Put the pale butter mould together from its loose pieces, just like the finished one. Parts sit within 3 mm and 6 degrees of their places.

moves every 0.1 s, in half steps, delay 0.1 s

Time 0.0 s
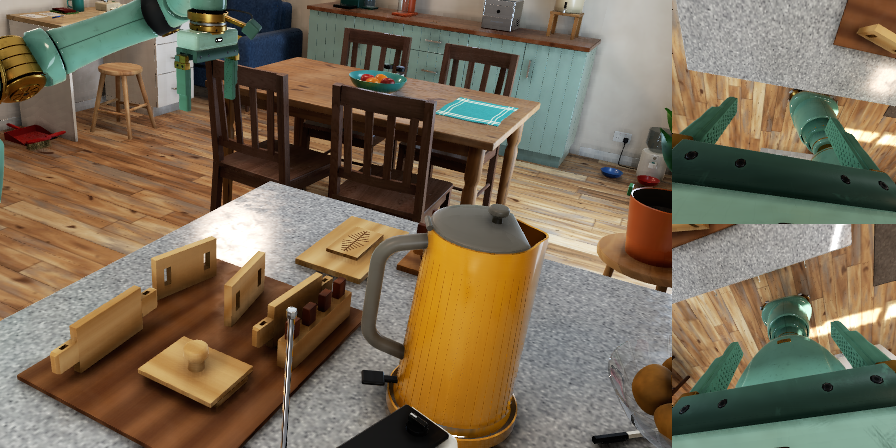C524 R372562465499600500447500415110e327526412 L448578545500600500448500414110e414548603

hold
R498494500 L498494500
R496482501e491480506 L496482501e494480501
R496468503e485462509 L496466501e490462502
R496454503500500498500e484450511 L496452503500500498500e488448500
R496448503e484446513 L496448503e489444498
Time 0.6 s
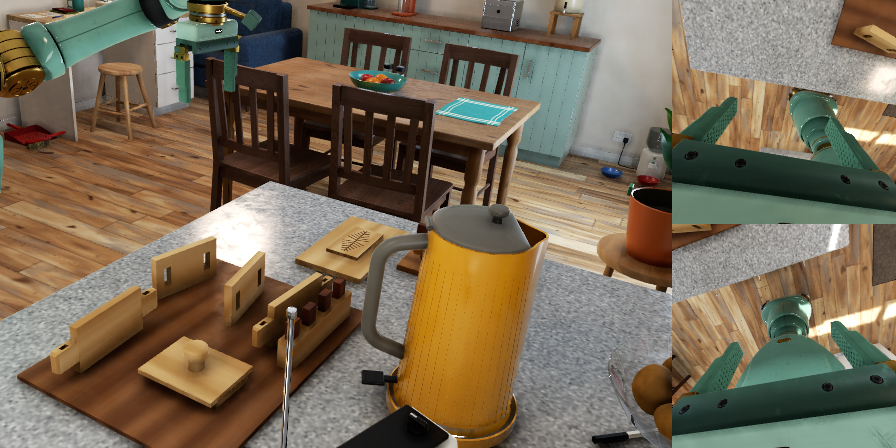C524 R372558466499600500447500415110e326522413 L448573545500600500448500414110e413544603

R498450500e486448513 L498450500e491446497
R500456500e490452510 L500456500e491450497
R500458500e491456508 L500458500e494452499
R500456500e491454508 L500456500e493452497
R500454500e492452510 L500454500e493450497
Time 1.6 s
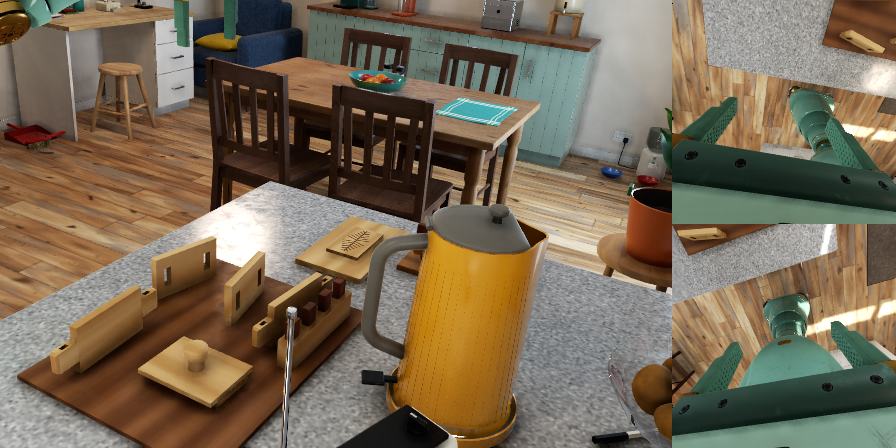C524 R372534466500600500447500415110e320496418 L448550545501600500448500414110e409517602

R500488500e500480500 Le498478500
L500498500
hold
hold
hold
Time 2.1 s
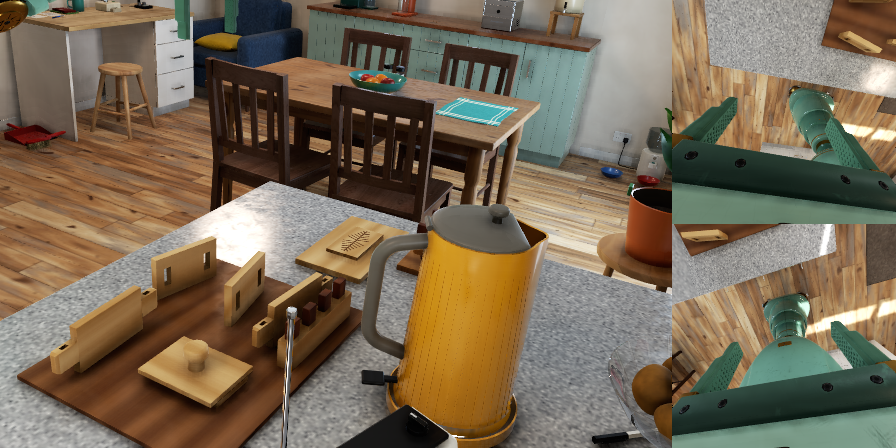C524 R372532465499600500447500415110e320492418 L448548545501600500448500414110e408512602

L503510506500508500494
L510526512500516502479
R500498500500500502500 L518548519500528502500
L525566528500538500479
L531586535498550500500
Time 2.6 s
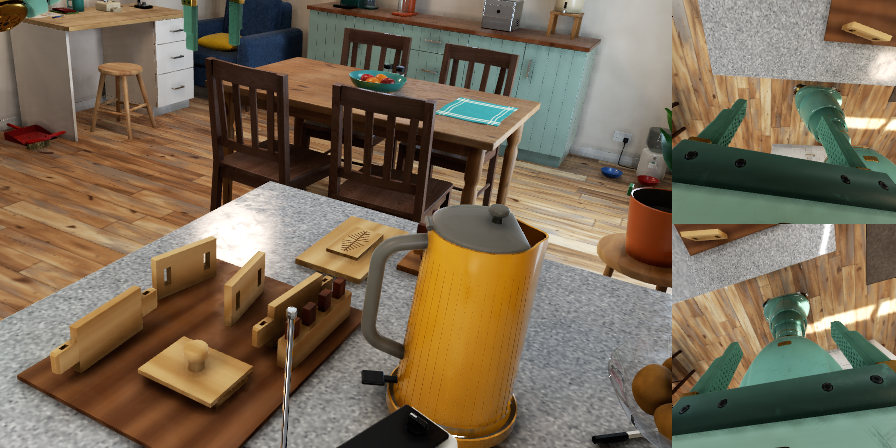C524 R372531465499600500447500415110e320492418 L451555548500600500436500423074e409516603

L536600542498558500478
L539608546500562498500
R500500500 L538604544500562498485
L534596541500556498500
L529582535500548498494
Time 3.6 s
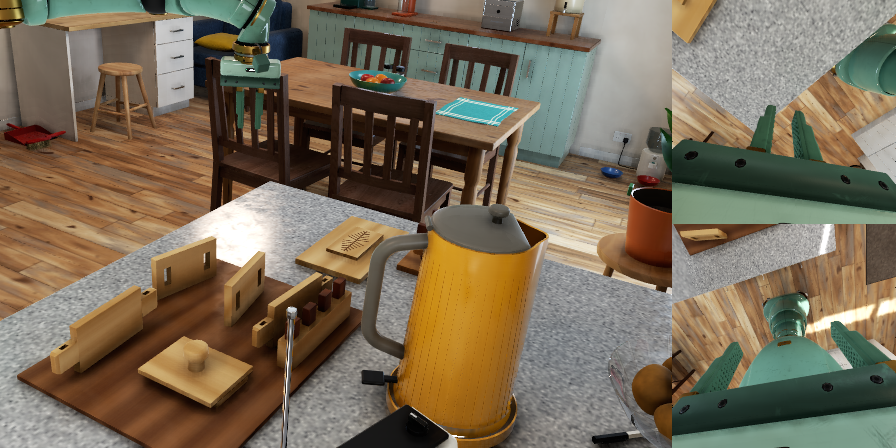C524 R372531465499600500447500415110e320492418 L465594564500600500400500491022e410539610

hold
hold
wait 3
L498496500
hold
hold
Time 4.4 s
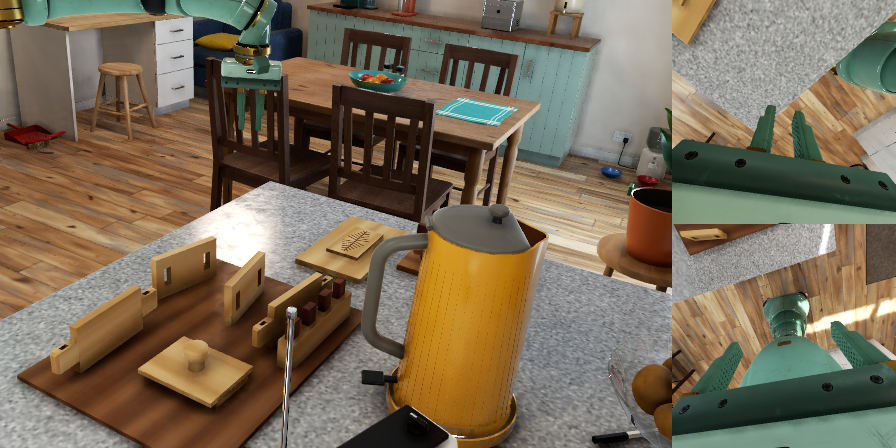C524 R372531465499600500447500415110e320491418 L465594564500600500400500492022e410539610

hold
B500501497
B500504490
B500508479
L500500500 B501512467
B502516456
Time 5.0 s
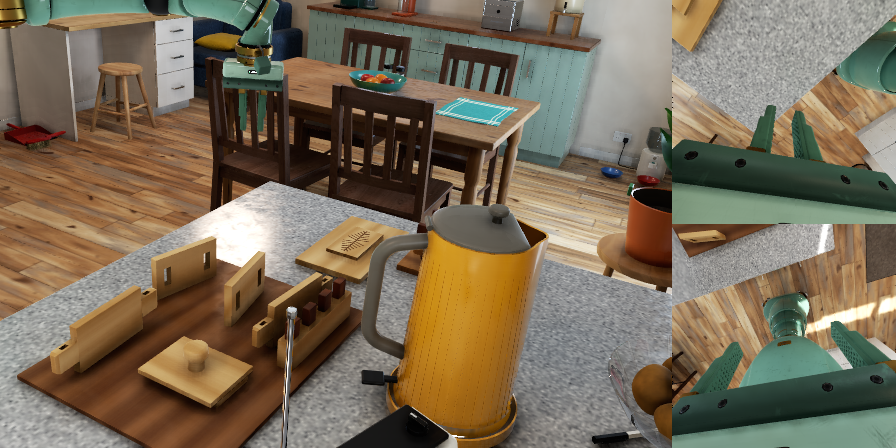C524 R371531465499600501445500417110e318491419 L467594561500600500400500495022e413539609

B502519447
B502522438
B502525430
B503528425
B503529421
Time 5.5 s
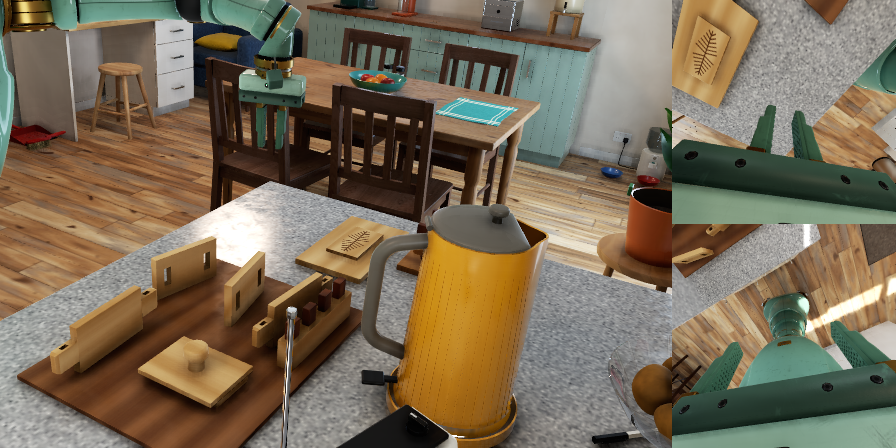C524 R365531460499600501429500430110e304492427 L479594535500600500401500515022e436539593

B503529419
B503530418
B503529421
B503528424
B503526428
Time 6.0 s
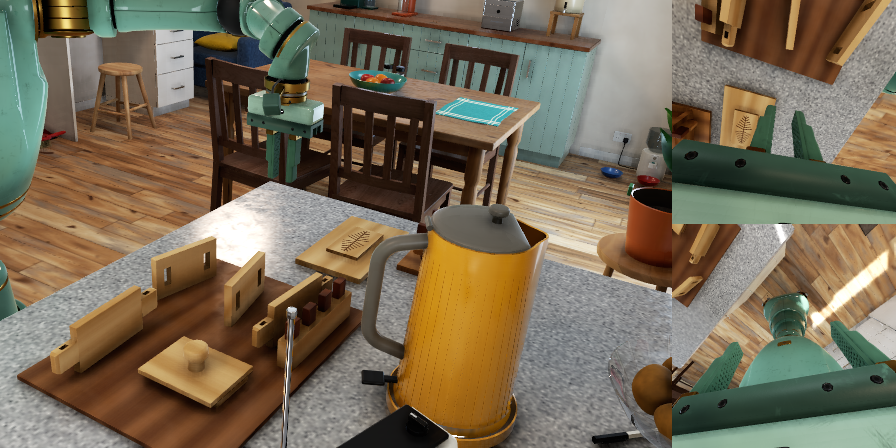C524 R356531457499600501412500453110e287492442 L486594496500600501410500543022e461539563

B503524434
B502521442
B501517452
B501514462
B501510473
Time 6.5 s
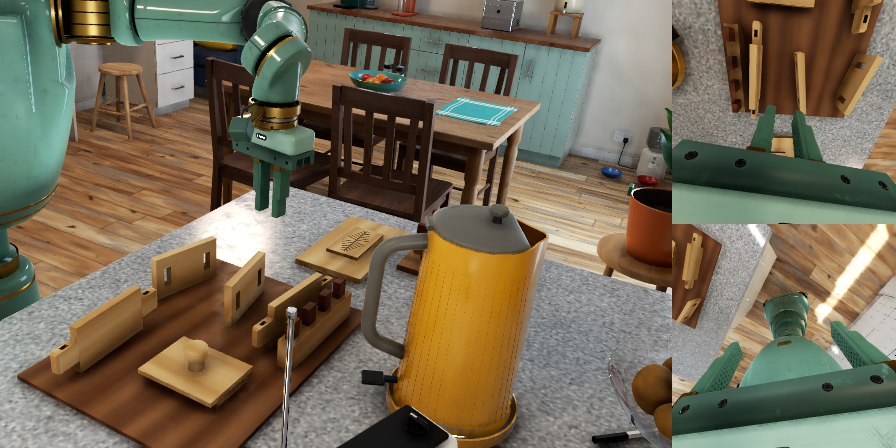C524 R347531456499600501403500476110e276492459 L483594462500600501423499564022e476539532

B500505485
hold
hold
hold
hold
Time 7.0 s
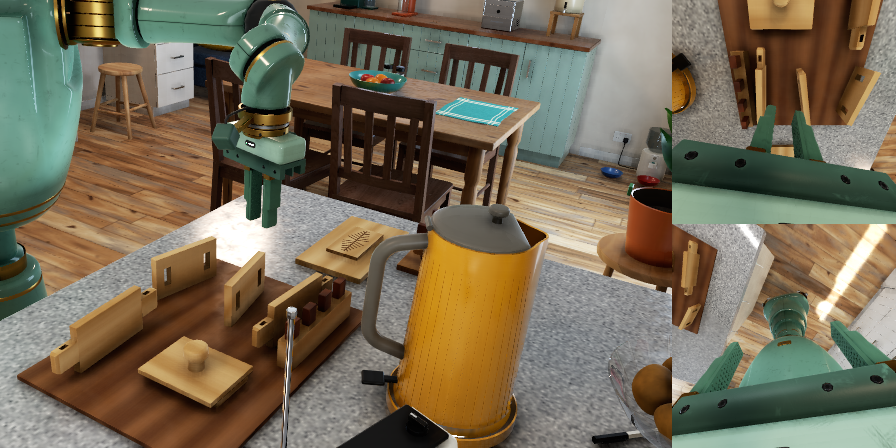C524 R346531456500600501402500480110e275491461 L481594457500600500425500567022e477539529

hold
hold
hold
L514518499500494500500
L530542499500490500500
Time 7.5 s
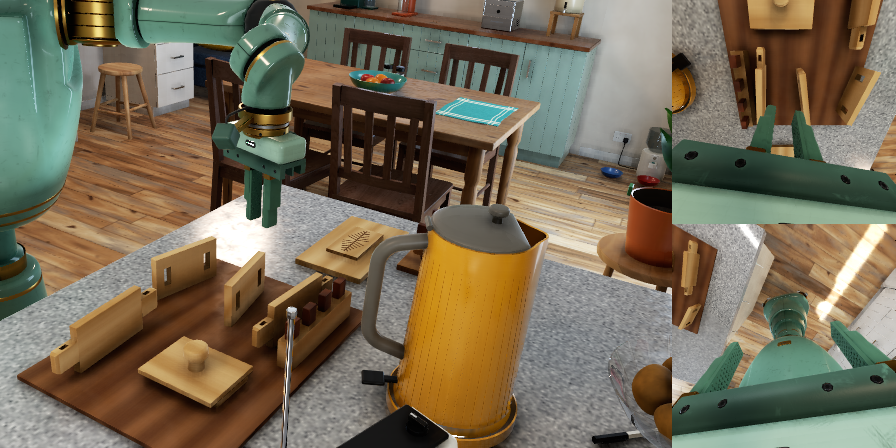C524 R346531456499600501402500480110e275491461 L482595457500600500425500566022e476539528

L544562498500486500500
L551572499498482500500
L543564500498484498500
L529548501498490498500
L514524499
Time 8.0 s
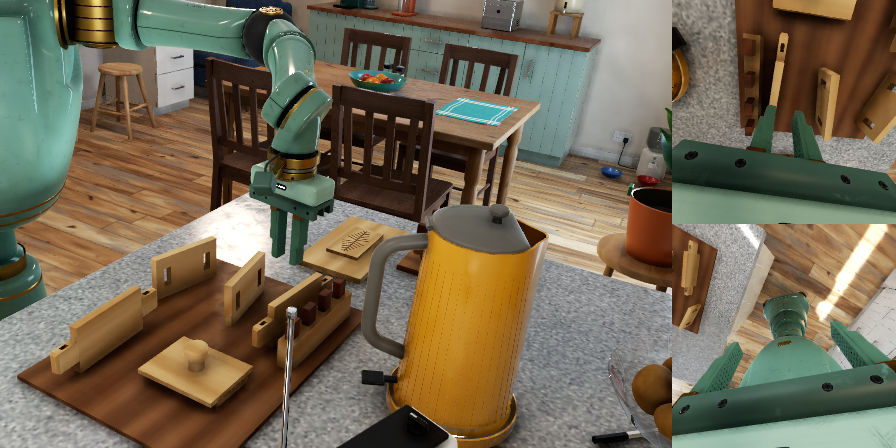C524 R346532456499600501402500480110e275492461 L492609457500600501417499556022e476544526

hold
L500498500500498500500
hold
hold
L504518497500500498500
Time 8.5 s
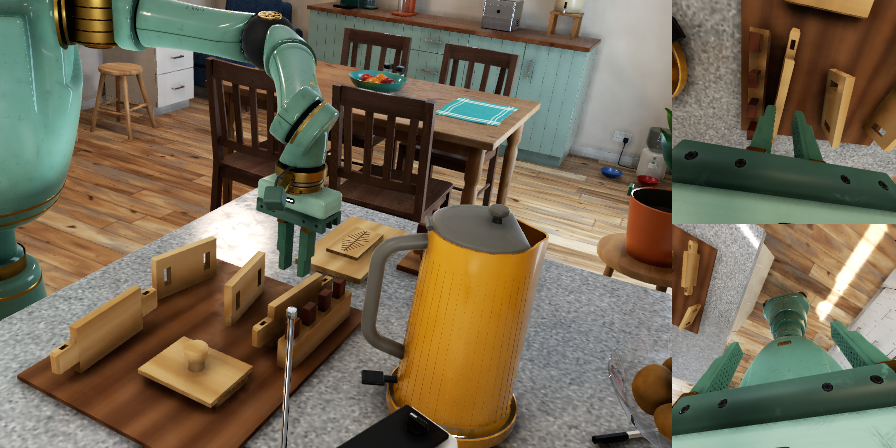C524 R346531456499600501402500480110e275491461 L494613457500600500416500554022e476545525

L507536495500498498500
L506548497
L504548499
L500548500
L498542500
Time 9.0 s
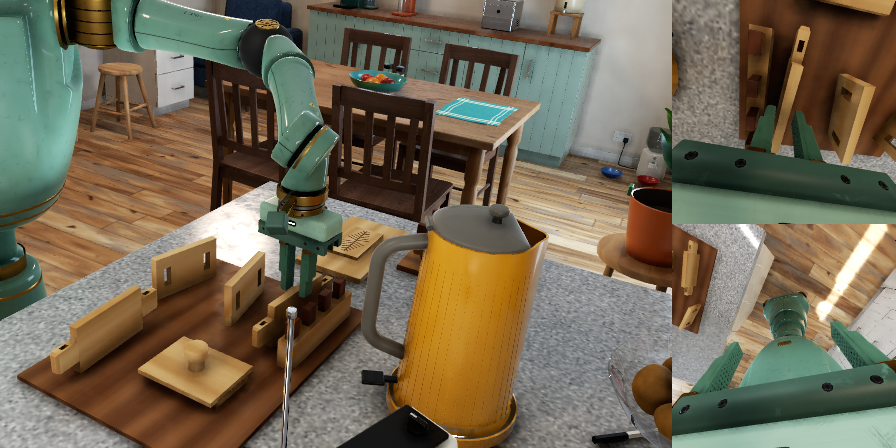C524 R346532456499600501402500480110e275491461 L495622456500600500416500554022e475549523

L500526500
L500508500
hold
L498498502500500498478
hold
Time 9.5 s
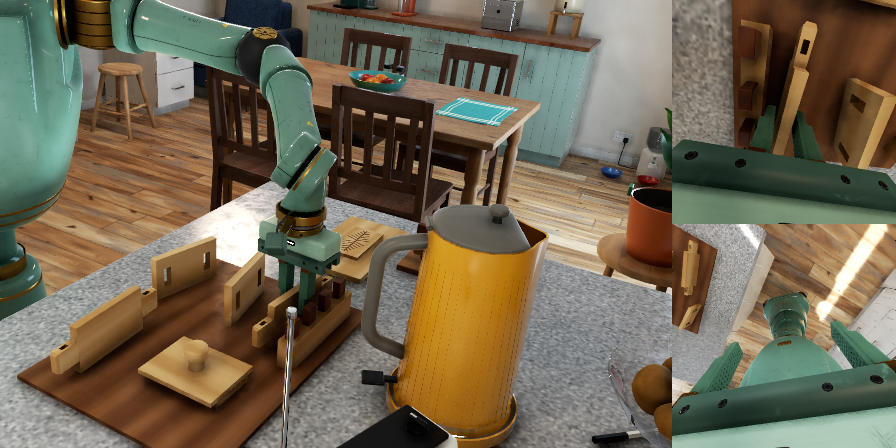C524 R346531456499600501402500480110e275491461 L495628456501600500416500554016e474551522

hold
hold
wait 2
L500476500
L500450500
L500424500e506468511
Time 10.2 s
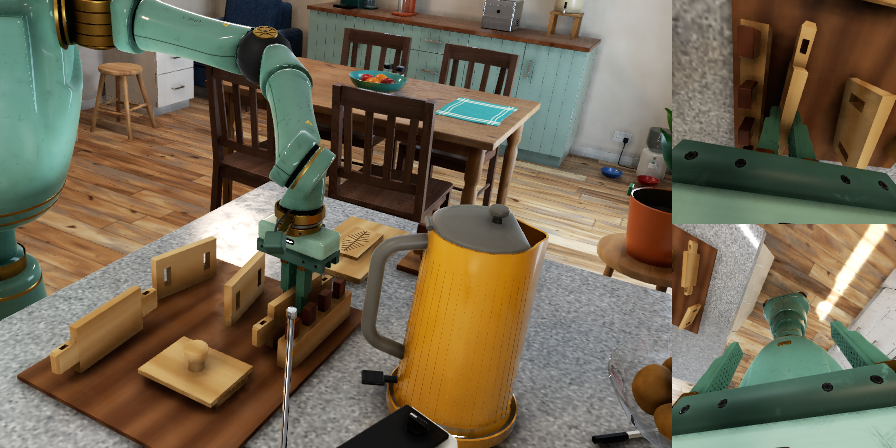C524 R346532456499600501402500480110e275492461 L495626456501600500416501554011e474550522

L501410504e506464513
L502406514e508468521
L508412531e510472533
L514440565502498502500
L520468598500496502500
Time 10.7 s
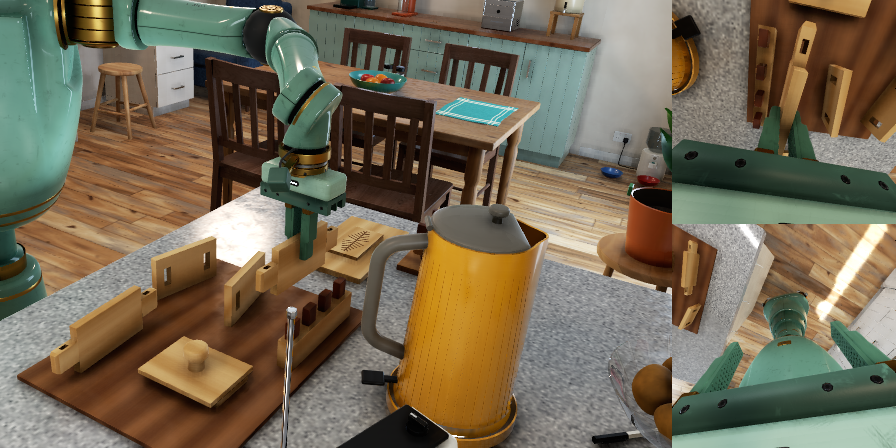C524 R346532456499600501402500480110e275492461 L496605459501600500416501553011e477542528

L525490615500496500500
L526498621502496500500
L524500624502496502500
L524500622502496502500
L524500624502496502500
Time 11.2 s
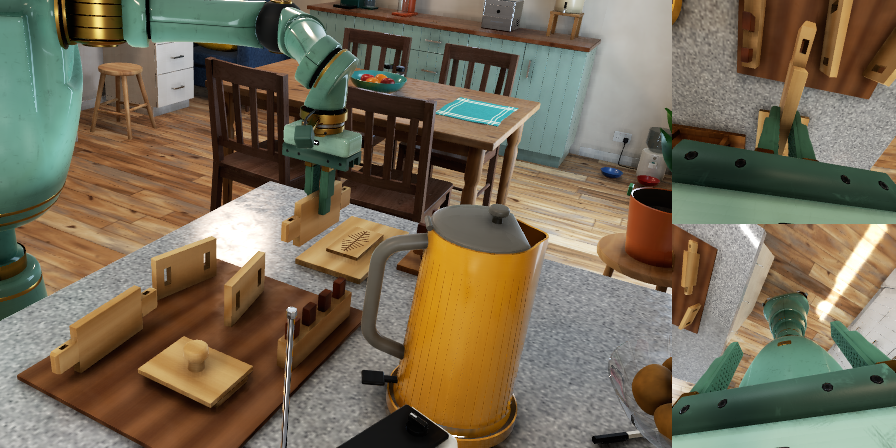C524 R346531456499600501402500480110e275491461 L501601487501600500414501551011e478543555

L524500622500496502500e473514596
L524500624500496500500e468516593
L524504620502496500500e464516584
L522516612502496500500e464514572
L519534594e470516556
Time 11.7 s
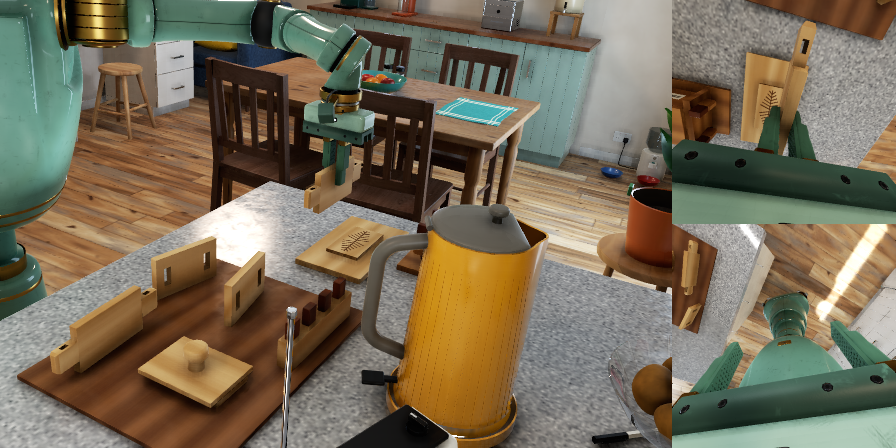C524 R346531456499600501402500480110e275491461 L508601519501600500412500547011e470546580

Re498500500 L513554561500498500500e479518532
L507568529500498500500e490518512
Re500502500 L501562508e498516500
L498544500e501512496
L498522500
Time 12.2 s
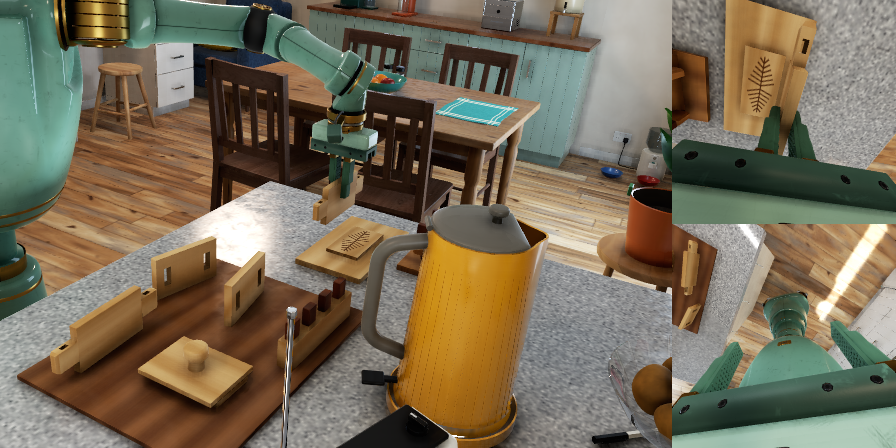C524 R346532456499600501402500480110e275492461 L510615533500600501411500546011e465551588

hold
hold
hold
hold
hold
L502514498
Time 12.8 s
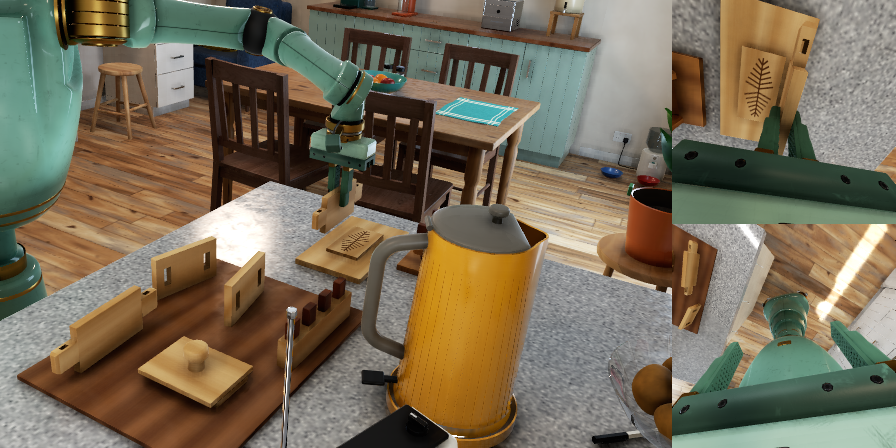C524 R346531456499600501402500480110e275492461 L510618533500600501411500546011e465551588

L502528498500500502500
L502530498
L502526500
L500520500
L500512500
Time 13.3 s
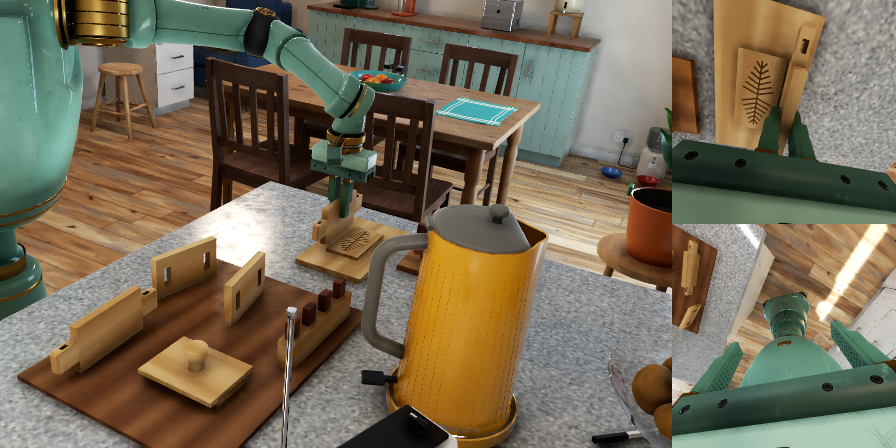C524 R346531456499600501402500480110e275492461 L511625533499600501411499546011e467552586

L502506500
L502506498
hold
hold
L500498502
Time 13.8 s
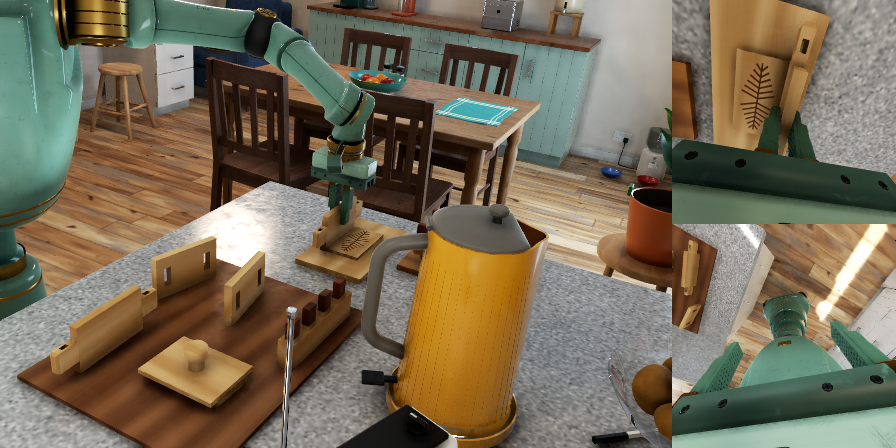C524 R346531456499600501402500480110e275492461 L511627532499600501411499546011e467552585

hold
L500498500500500500519
hold
hold
hold
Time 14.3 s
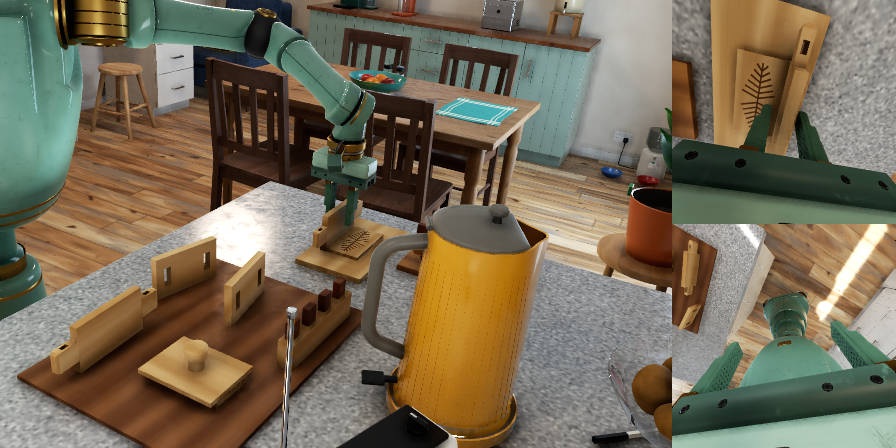C524 R346531456499600501402500480110e275492461 L511627532499600501411499546030e467552585

L498500502
hold
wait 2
L500474500e495502507
L498446498e496496509
L490426488e496490509
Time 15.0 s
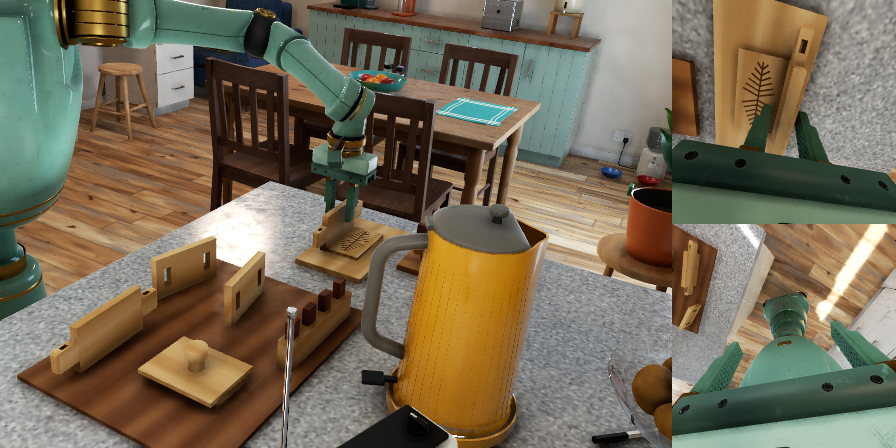C524 R346531456499600501402500480110e275492461 L511623532500600501411499546030e467552586

L475424472
L454446445
L433474421500500500503
L422492406
L417500403500498502500e527494446
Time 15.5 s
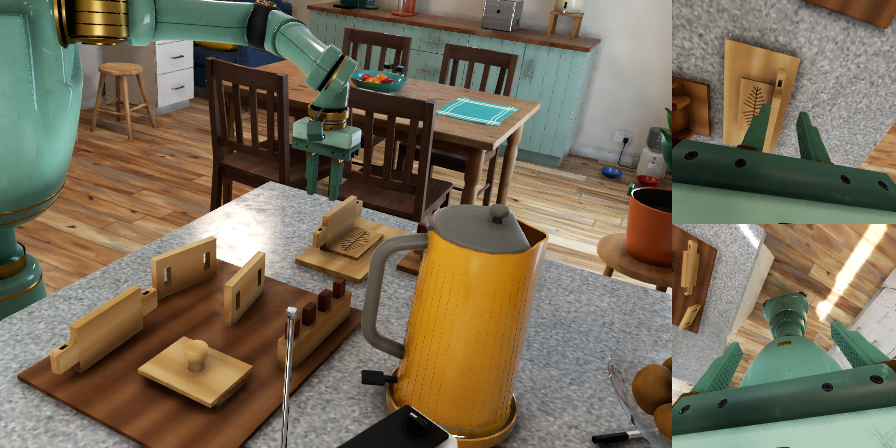C524 R346532456499600501402500480110e275491461 L500610519501600500411500546033e468548584

L417502403
L419500403
L417500403
L417502403500500500503
L418502405
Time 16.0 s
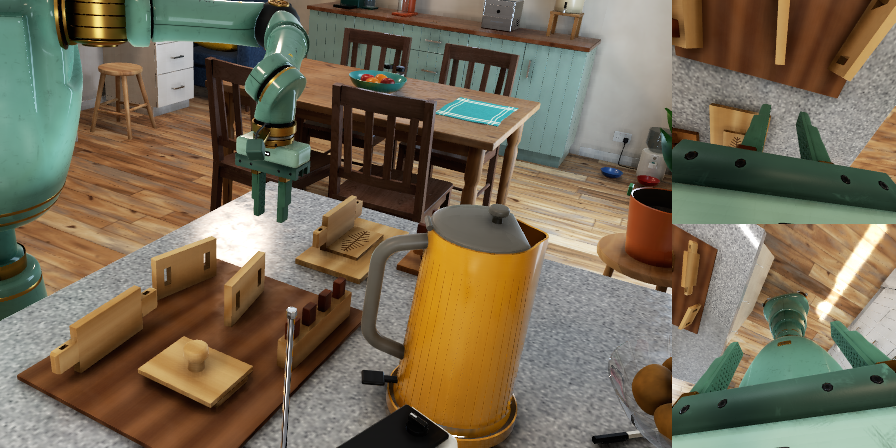C524 R346531456499600501402500480110e275492461 L480611494500600501411500545035e475545566

L418500405498498500500
L420500405
L420500405
L419500403e489484384
L420502405500498500503e479486384
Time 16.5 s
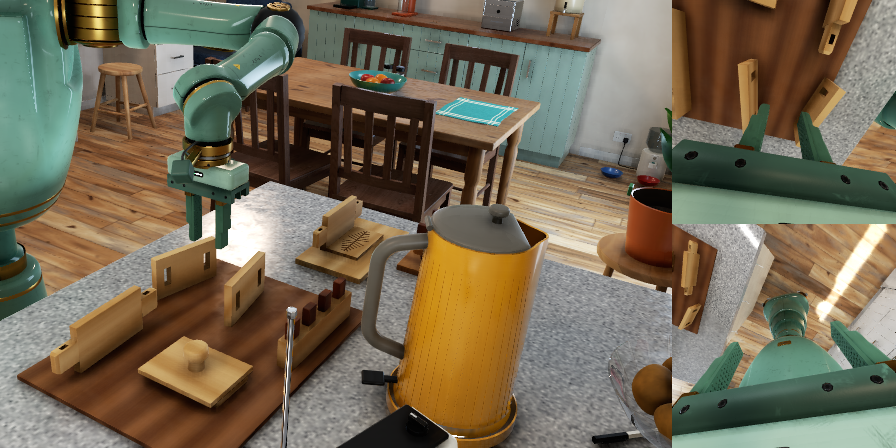C524 R346531456499600501402500480110e275492461 L458611468501600501410500544036e478543539

L422500404e470490388
L420502405
L422502408
L430508419
L449520440
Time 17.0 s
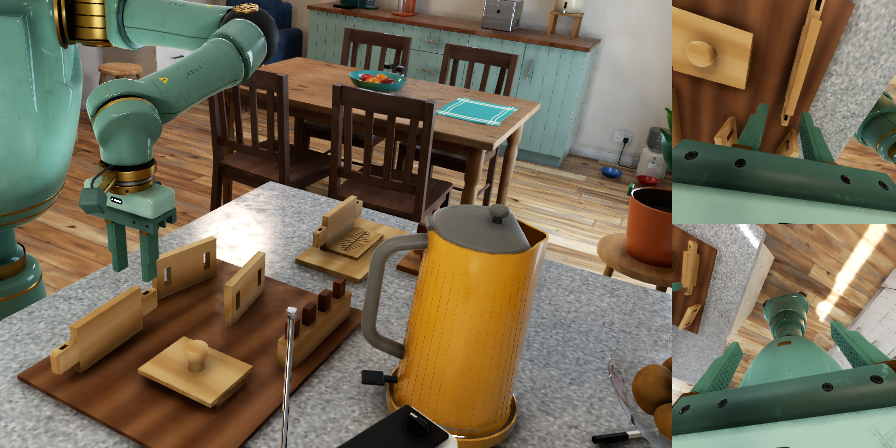C524 R346532456499600501402500480110e275491461 L438612443501600501410500543039e469541508

L472530467
L492522487
hold
hold
hold
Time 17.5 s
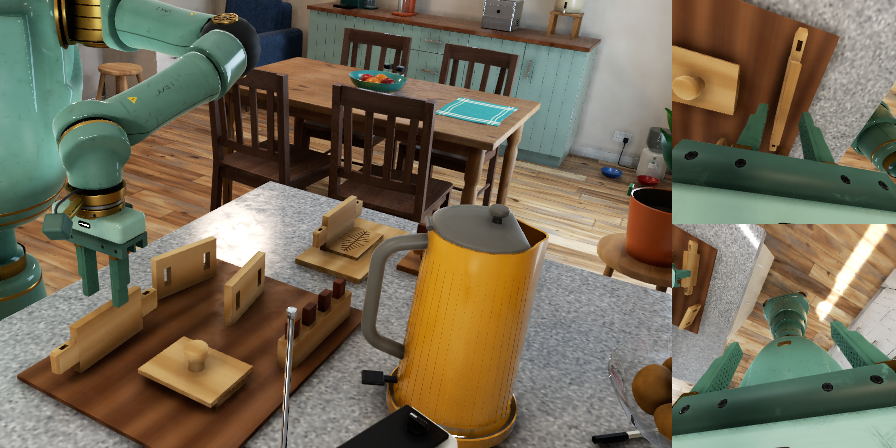C524 R346531456499600501402500480110e275491461 L433617437501600501410500543039e463544499

L500514502498498500500
L500530502
L500538502
L500534500
L498532500
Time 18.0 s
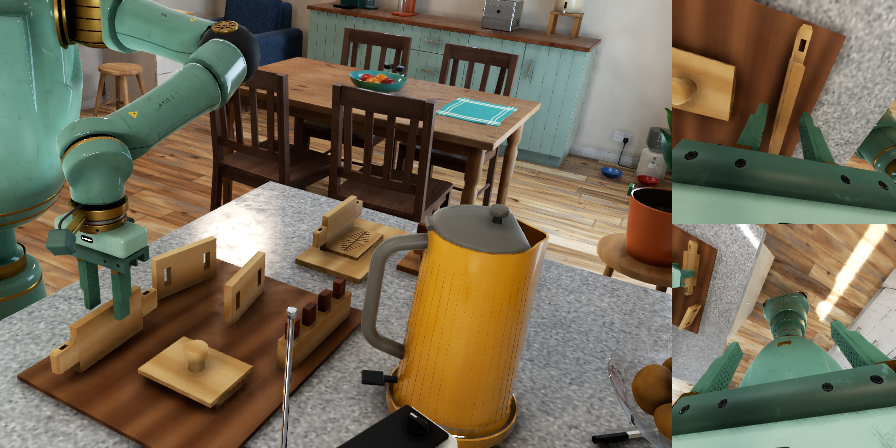C524 R346531456499600501402500480110e275491461 L433623437501600500409501542039e463546499

L498528502
L500516502
hold
hold
L500500500500500500461
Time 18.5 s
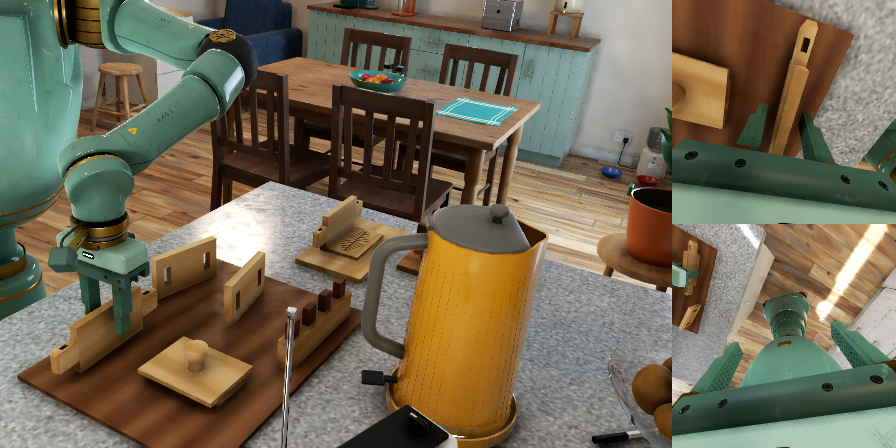C524 R346531456499600501402500480110e275491461 L433628437501600500409501542039e462549498

hold
hold
hold
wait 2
L500472500
L500444500
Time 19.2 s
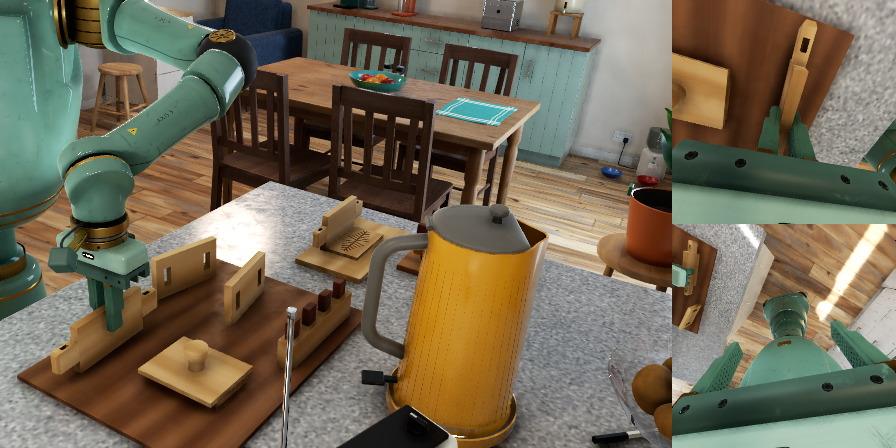C524 R346531456499600501402500480110e275491461 L433627437501600500409501542011e462549498

L500418502
L503408506
L517408517e517450525
L539420534e526458542
L566450559e539476570
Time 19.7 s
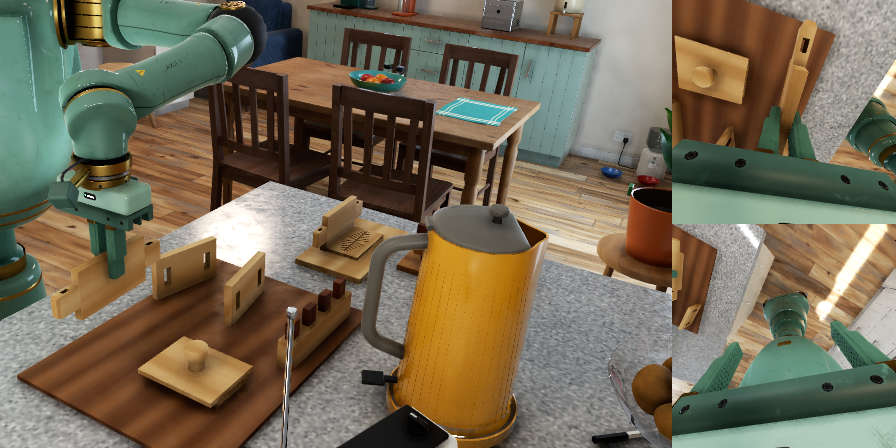C524 R346532456500600501402500480110e275492461 L435606439501600499409501542011e465540502

L587478578
L597494588502502500500
L597500588502502500500
L597500588
L597500588502502500500
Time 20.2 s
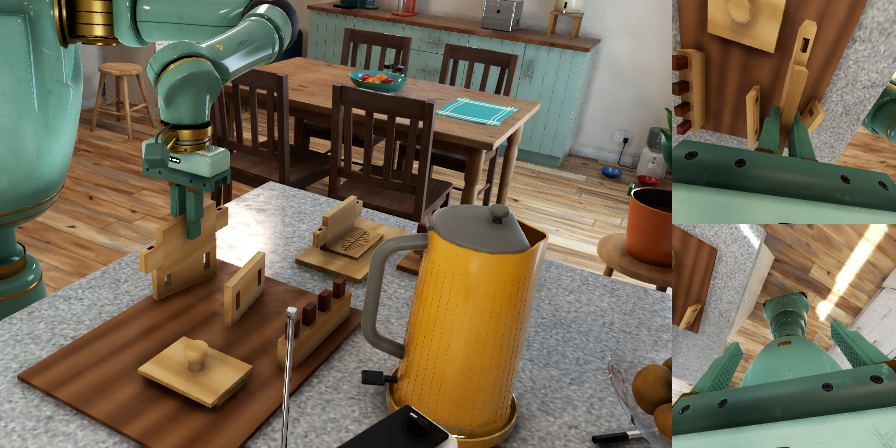C524 R346532456499600501402500480110e275491461 L458602459500600500410500543011e476538526

L599500588
L599502588
L597500588500500500500
L597500586500502500500
L599500588
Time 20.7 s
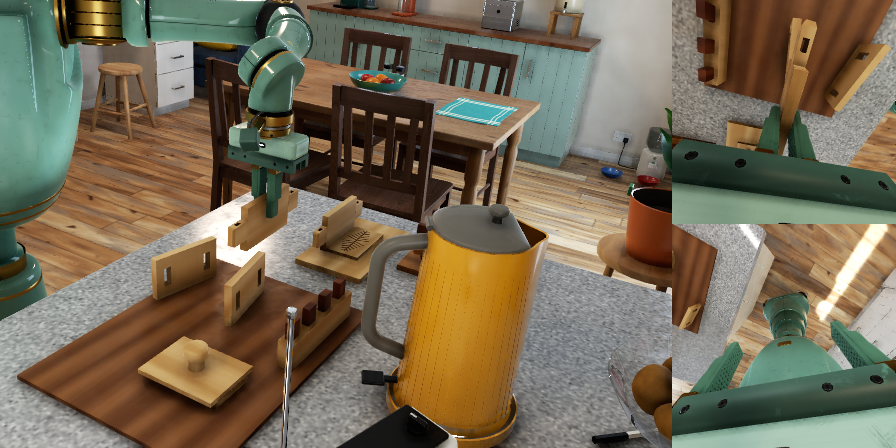C524 R346531456499600501402500480110e275491461 L484602482500600500410500544011e478542552

L597500586e487514561
L597500586e485516553
L597500584502502498500e485516543
L597498588
L597500586
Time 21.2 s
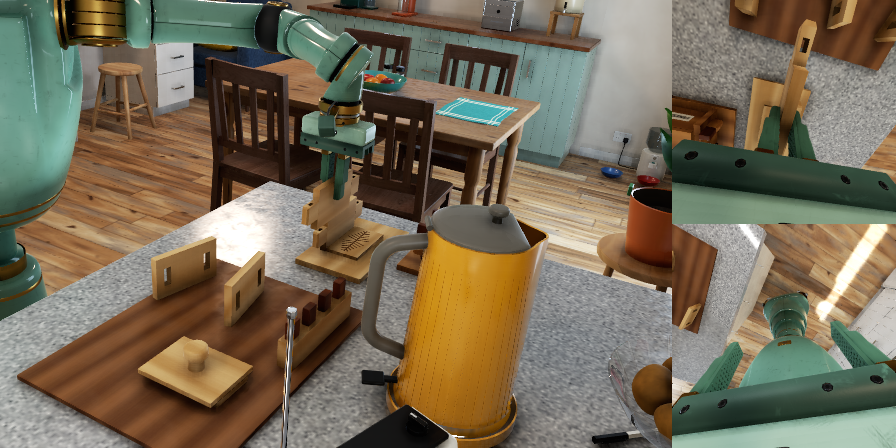C524 R346531456500600501402500480110e275492461 L509602505499600500411499546011e475546567

L592510583
L583526574
L556552549
L529572523500502498500
L510568508e502510489
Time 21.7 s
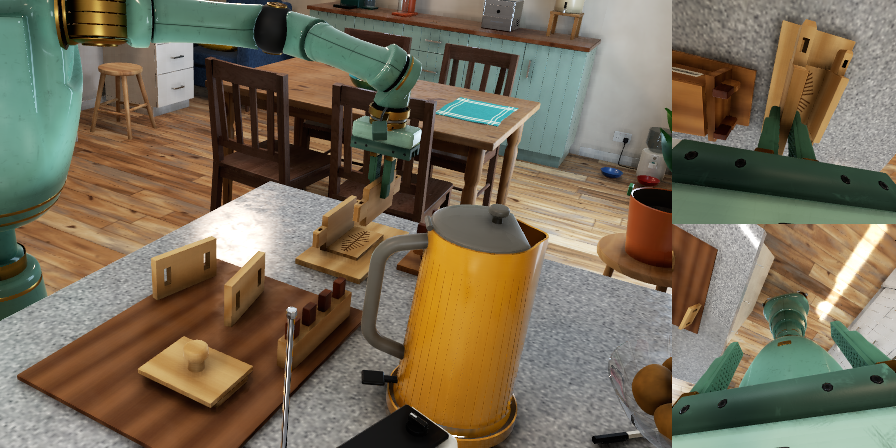C524 R346531456499600501402500480110e275492461 L528610523499600501411499546011e474547570

L502550502500500498500
L500526498
hold
hold
hold
L498510500
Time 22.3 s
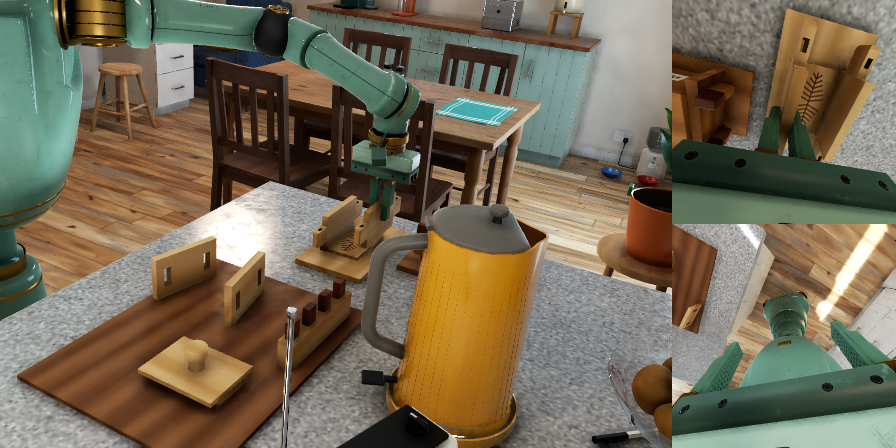C524 R346531456499600501402500480110e275492461 L529620523500600500411500546011e475548568

L498522498502502500500
L498528498
L500526500
L498518500
L496512503
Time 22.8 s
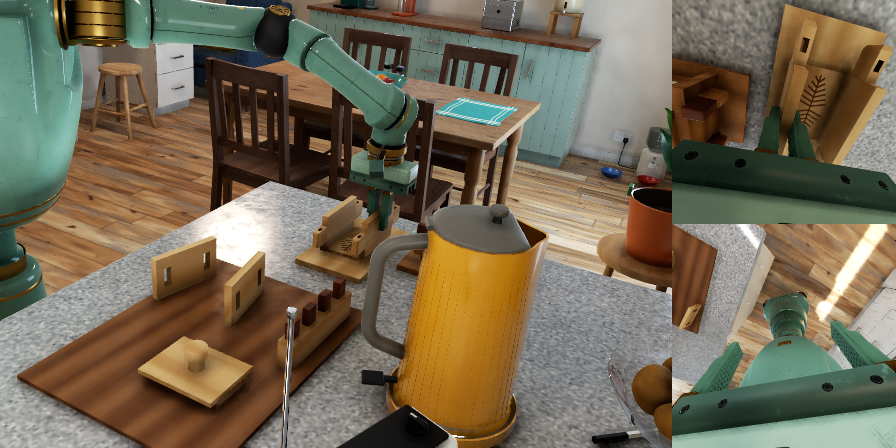C524 R346531456499600501402500480110e275492461 L529625523500600501412499547011e476547566

L496508503
L496504503
hold
L498502500
hold
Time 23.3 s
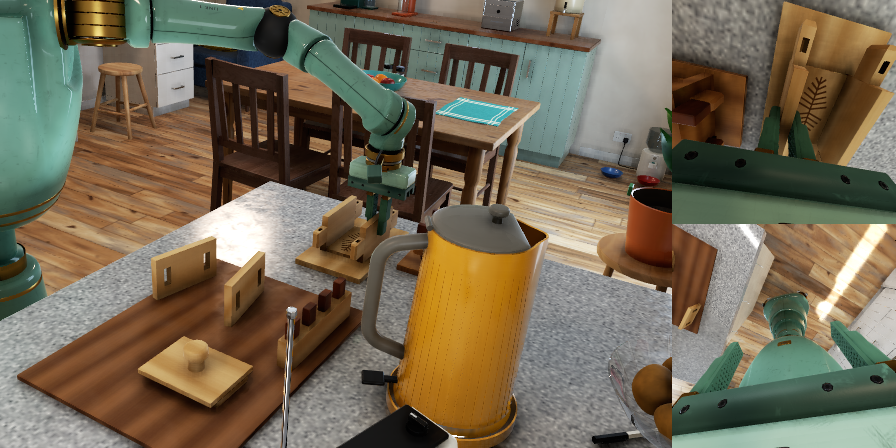C524 R346531456499600501402500480110e275492461 L528627523500600501412500547011e476548566

hold
L500498500500500500500
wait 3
L498500500500500500519
hold
hold
L500498500
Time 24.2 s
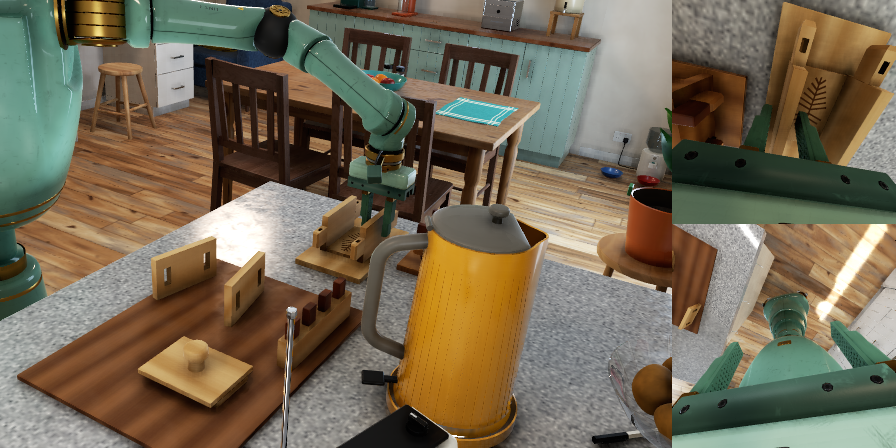C524 R346531456499600501402500480110e275492461 L528627523500600501412500547030e476548566

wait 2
L500474500
L498446498502500500500
L483428487502498500500
L466424470500496500503
L443448443500496500500
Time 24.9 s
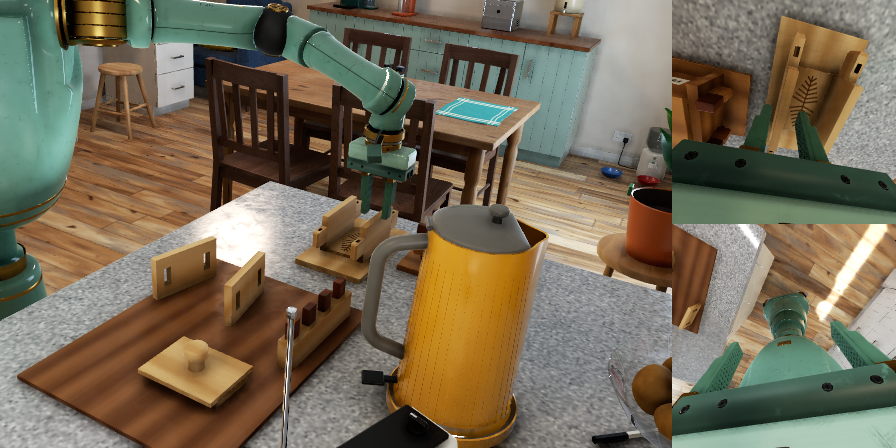C524 R346531456499600501402500480110e275492461 L526616521500600501411500546032e475547569

L421476421502494500500
L408496407502492500500
L406502405500492500503
L406502407498492502500
L406500407498492502500
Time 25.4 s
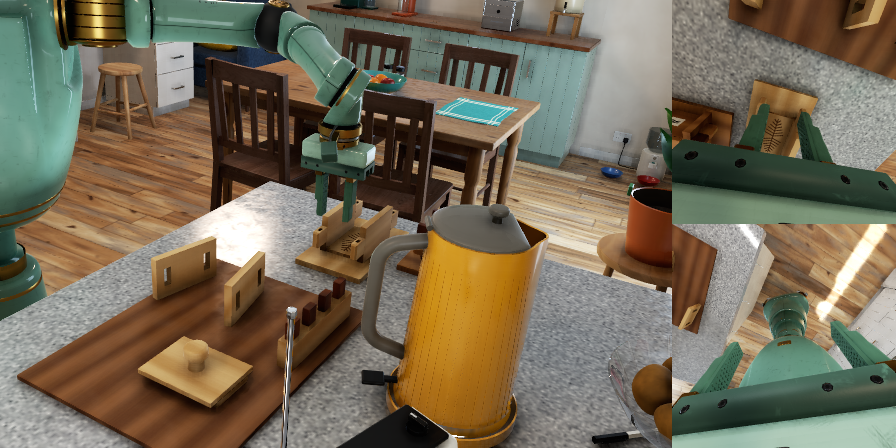C524 R346532456499600501402500480110e276492461 L506611500502600501409501540036e476545565

L404502406500492502500
L406502405500492500503
L409504411500492500500
L416508420498492500500e502488420
L441522442
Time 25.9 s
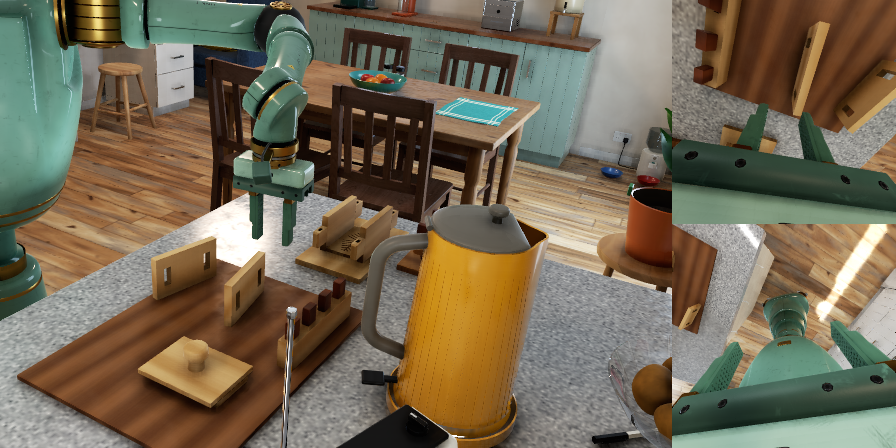C524 R346531456499600501402500480110e275491461 L480612473502600502405501533039e478543543

L468530467498498502500
L486526488500498502500
hold
hold
hold
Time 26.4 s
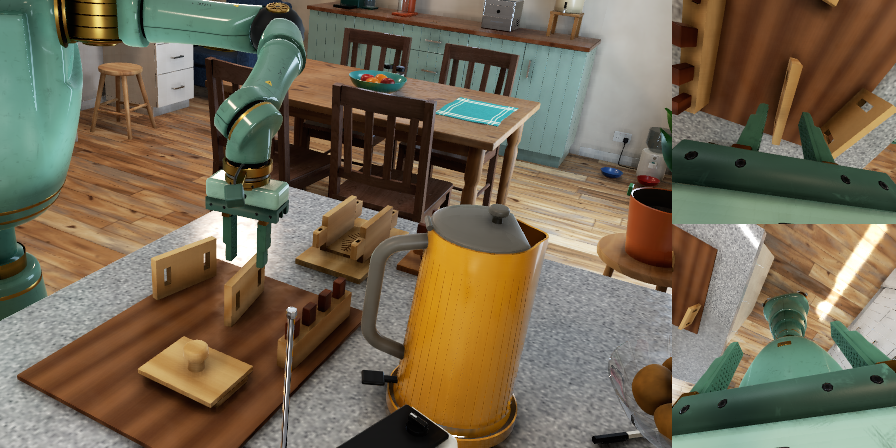C524 R346532456499600501402500480110e275491461 L475617469501600501405501531039e478543537

L498514500498502500500
L498530502
L500536502
L500534502
L498532500498500500500
